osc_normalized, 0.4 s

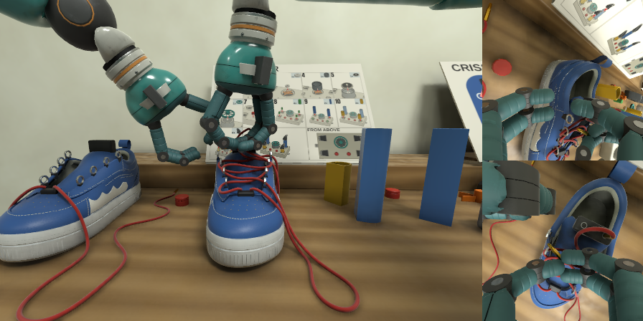R 514 8 116, 19 14 -97, 49 -87 -3, 0, tips 0 -7 129, 12 6 130, -12 4 130. L 559 65 111, 36 -56 -75, 19 -74 65, 17, tips 0 18 130, 12 -17 131, -12 -17 131. Base. Head 0 10. Camera 187 0 158, 98 0 -17, 0 -100 0

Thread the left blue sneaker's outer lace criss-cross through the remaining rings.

[0.021, -0.005, -0.041, 0.000, 0.000, 0.000, 1.00, 0.000, 0.000, 0.000, 0.000, 0.000, 0.000, 0.000, 0.000, 0.000, 0.017, -0.018, -0.042, 0.000, 0.000, 0.000, 0.72, 0.000, 0.000, 0.000, 0.000, 0.000, 0.000, 0.000, 0.000, 0.000, 0.000, 0.000, 0.000, 0.000, 0.000]
